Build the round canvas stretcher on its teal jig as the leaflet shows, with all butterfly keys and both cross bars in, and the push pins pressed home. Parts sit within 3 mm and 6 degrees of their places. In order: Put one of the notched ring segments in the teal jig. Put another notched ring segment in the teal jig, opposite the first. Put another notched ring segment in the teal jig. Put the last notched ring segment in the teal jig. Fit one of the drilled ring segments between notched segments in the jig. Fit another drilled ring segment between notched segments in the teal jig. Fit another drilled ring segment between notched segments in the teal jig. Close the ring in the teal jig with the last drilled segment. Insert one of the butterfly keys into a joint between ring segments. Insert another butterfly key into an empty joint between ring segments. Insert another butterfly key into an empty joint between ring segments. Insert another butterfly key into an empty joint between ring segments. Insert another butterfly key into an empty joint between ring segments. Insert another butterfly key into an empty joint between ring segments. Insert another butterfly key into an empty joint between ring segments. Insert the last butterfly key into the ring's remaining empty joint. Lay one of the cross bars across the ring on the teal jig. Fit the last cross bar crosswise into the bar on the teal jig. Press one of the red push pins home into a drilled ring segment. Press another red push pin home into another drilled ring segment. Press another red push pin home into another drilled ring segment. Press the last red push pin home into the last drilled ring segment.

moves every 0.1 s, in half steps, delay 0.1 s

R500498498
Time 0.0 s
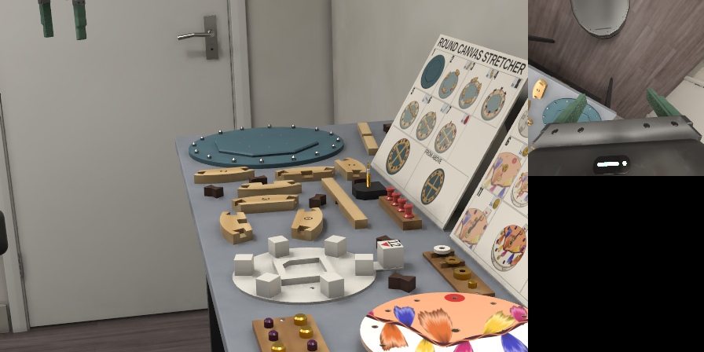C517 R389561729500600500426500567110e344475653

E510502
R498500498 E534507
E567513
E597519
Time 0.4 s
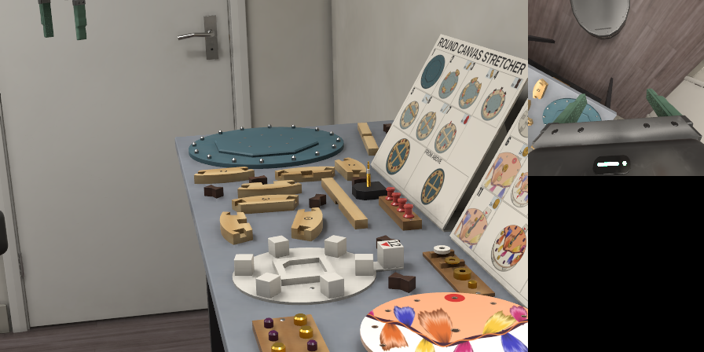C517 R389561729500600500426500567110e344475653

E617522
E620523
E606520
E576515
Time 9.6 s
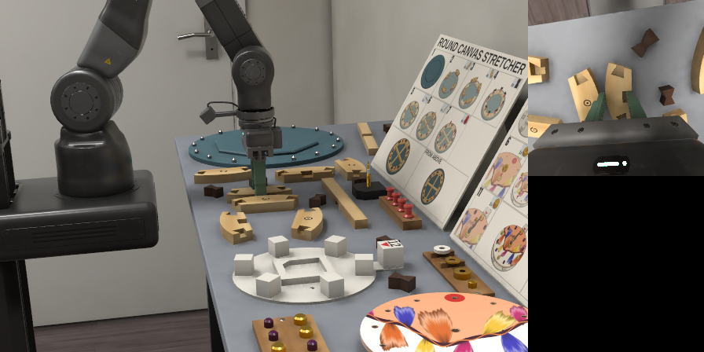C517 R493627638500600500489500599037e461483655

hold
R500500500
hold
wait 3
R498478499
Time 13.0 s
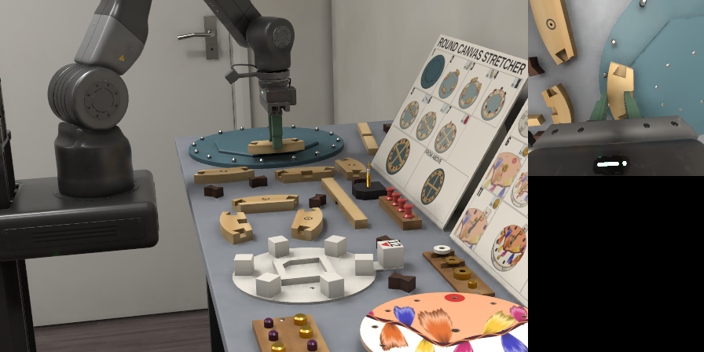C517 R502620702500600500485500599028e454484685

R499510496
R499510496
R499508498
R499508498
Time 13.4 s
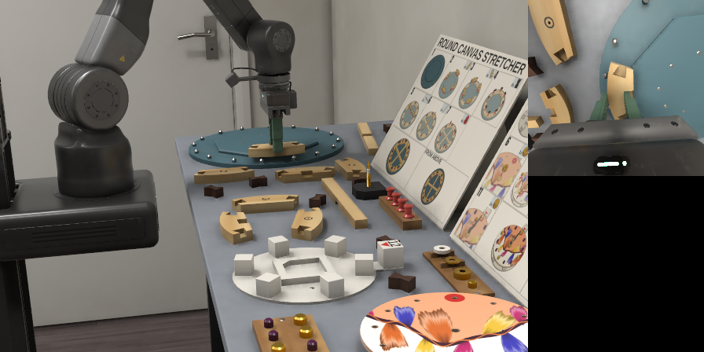C517 R502622702500600500485500599028e455485686

R498510499
R498508499
R498506499
R499504498
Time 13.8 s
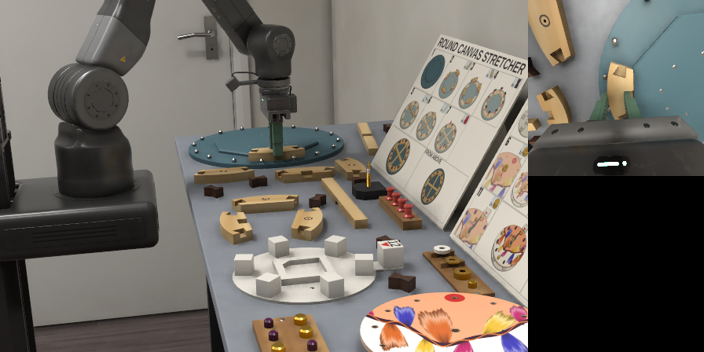C517 R502625702500600500485500599028e457486687

hold
hold
R498500499500500500510
R498500499500500500508
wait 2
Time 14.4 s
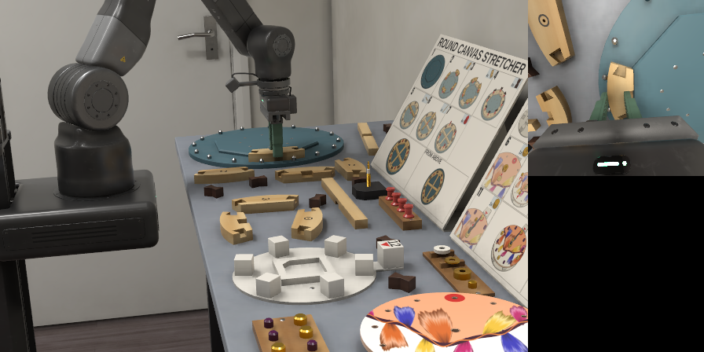C517 R502625702500600500485500599038e457486687

hold
hold
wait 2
R499482498
R499464498
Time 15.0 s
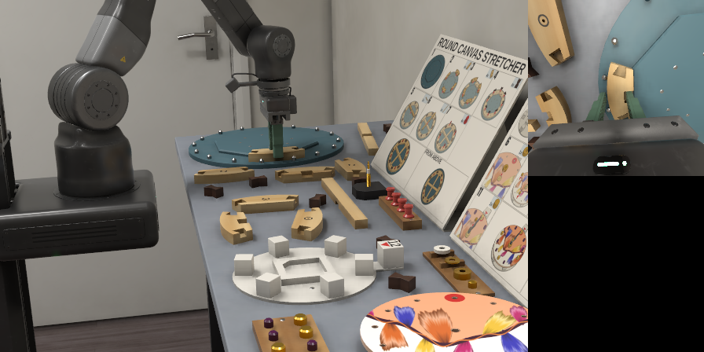C517 R502623702500600500485500599036e456486687

R500446494
R504440487500502500503
R513458469
R524482449500502500500
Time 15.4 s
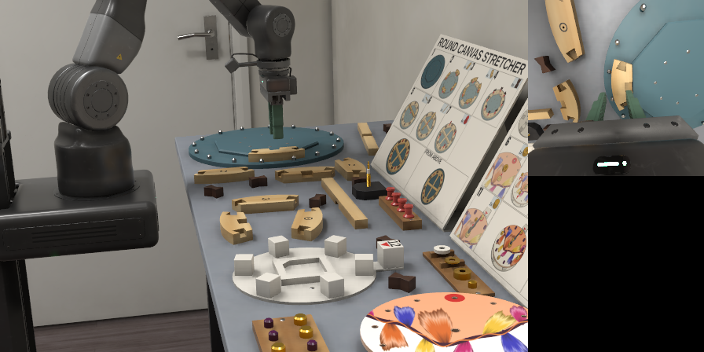C517 R503613698500600501486499599036e449481680

R533496431500504500500
R539498418498504499500
R539500418498504499500
R534504427
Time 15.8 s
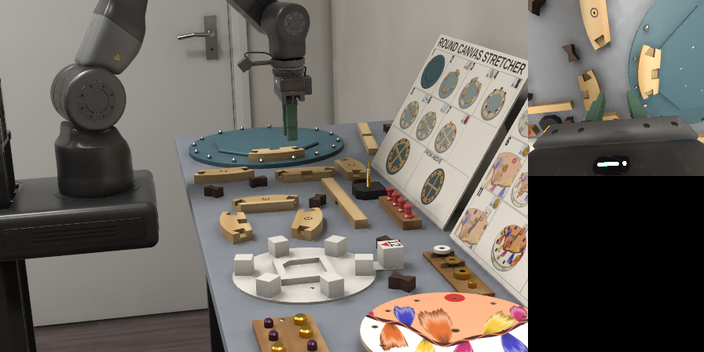C517 R511612682500600500489500599039e454481673

R527516445501502498500
R516526467
R506534485498502499500
R500536494
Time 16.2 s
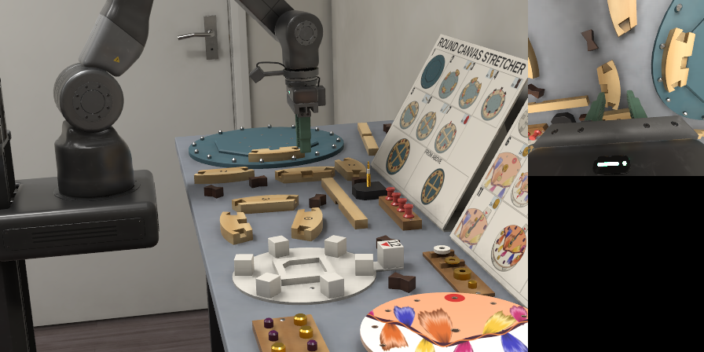C517 R516617673500600501490499600039e461484671

R498528499
R498516499
hold
hold
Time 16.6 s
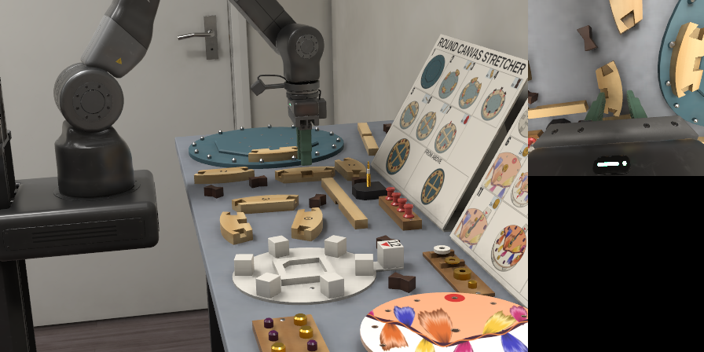C517 R516622673500600500490500600039e464486672

hold
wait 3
R500506500
R501514498
R499520498
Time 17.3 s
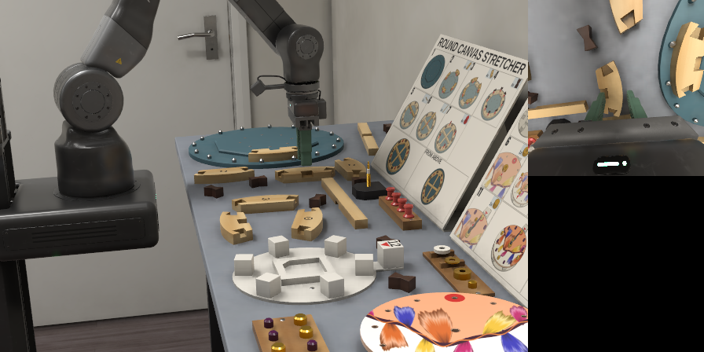C517 R516623673500600500490500600039e466487673

R499520498
R498514499
R498508499
hold
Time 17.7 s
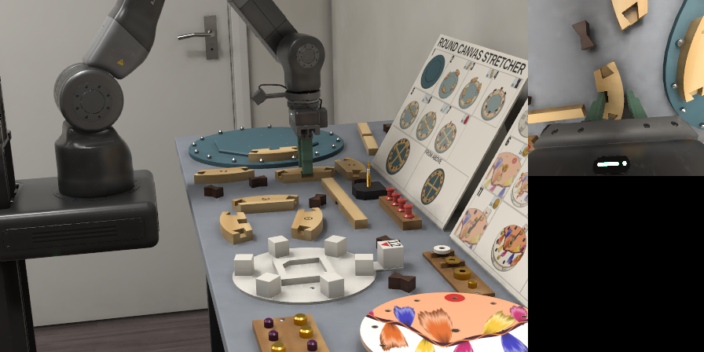C517 R516627673500600500490500600039e468489674

hold
R498498499500500500461
hold
hold
hold
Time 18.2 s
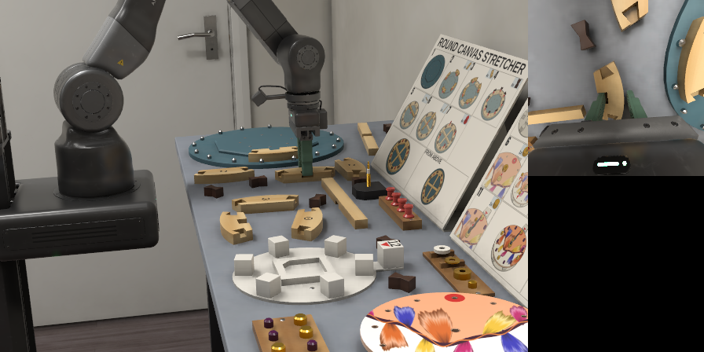C517 R516627673500600500490500600028e468489674

R498500499
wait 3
R498482499
R498460499
R497432503
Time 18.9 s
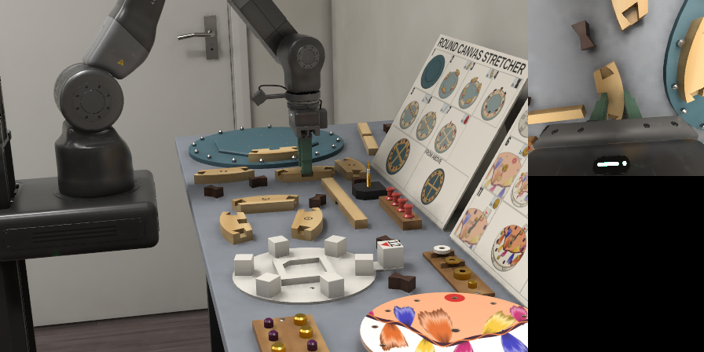C517 R516626673500600500490500600028e467488673

R495416511
R491436531
R484468554500498500500
R479488577
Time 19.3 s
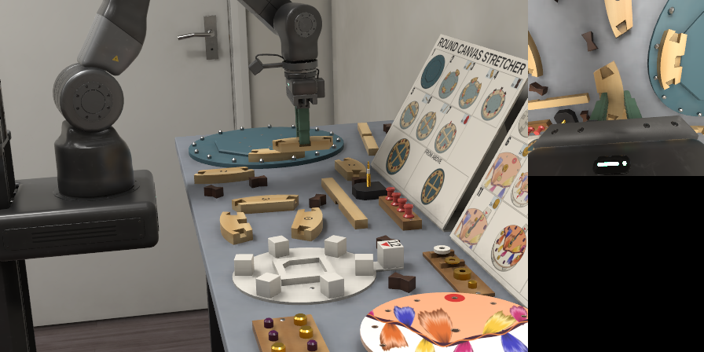C517 R515611676501600500490500600028e455482671

R477496593
R475500599502498501500
R474500601
R472498600
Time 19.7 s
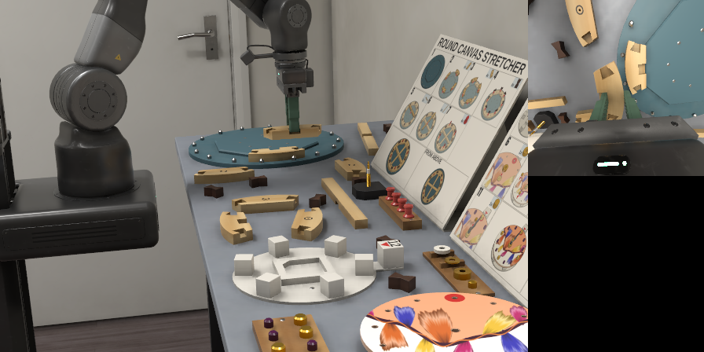C517 R510610698500600500489500599028e450482681

R472498600502498501500
R474500601
R474500601
R473500598500498500500
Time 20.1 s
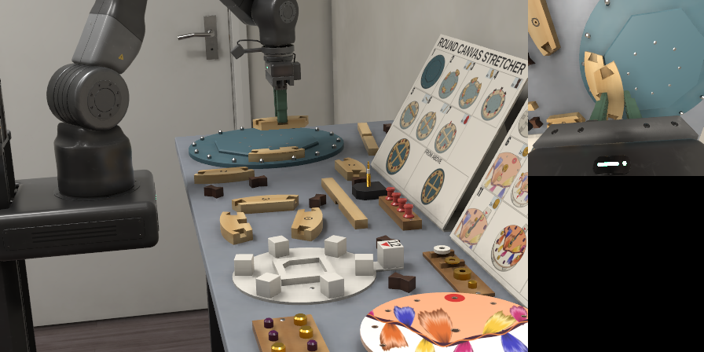C517 R505609718500600500488500599028e449483688

R473500598
R475498599502498501500
R475498599
R475498599502498501500
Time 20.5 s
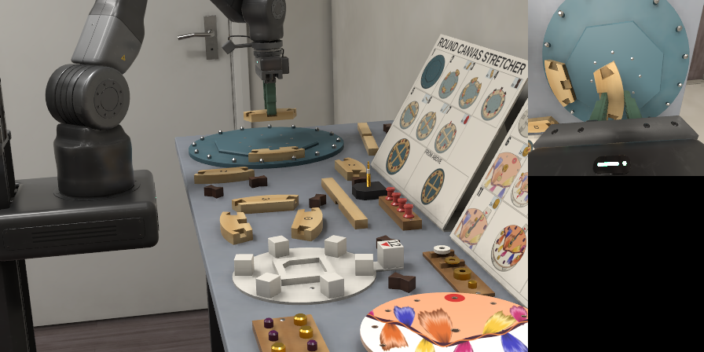C517 R499609741500600500486500599028e447487699

R473498598
R475500593
R477502585502498501500
R483514566
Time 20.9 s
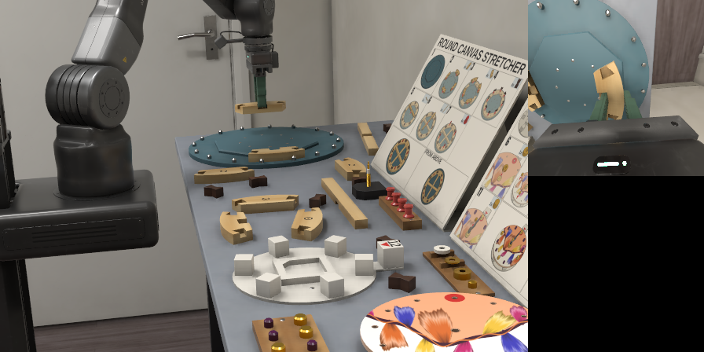C517 R493610765500600500485500599028e444494712

R488526542
R494538519
R499542504
R499534498
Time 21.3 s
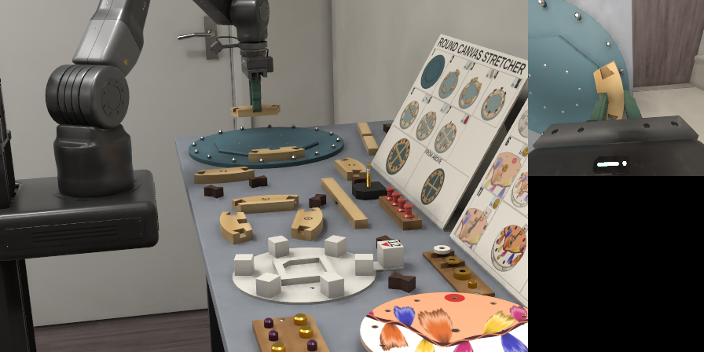C517 R491615774500600500485500599028e445498718

R499520498
hold
R499500498
hold
